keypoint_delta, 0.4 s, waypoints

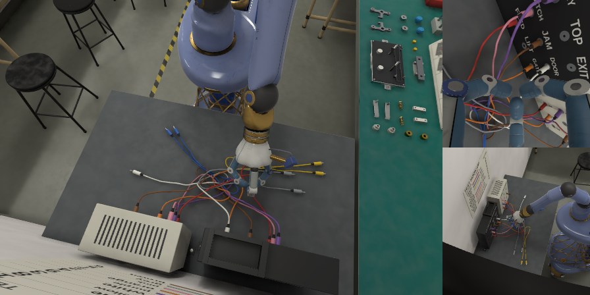R 87 642 157, -3 78 -62, -88 -31 -35, 11, tips 0 -15 130, 12 6 130, -11 7 130. Base. Camera 809, 2 92 39, 100 -2 0

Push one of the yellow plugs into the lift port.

R542509506541527573551532541t500499502i501501503m498501503 B500500500
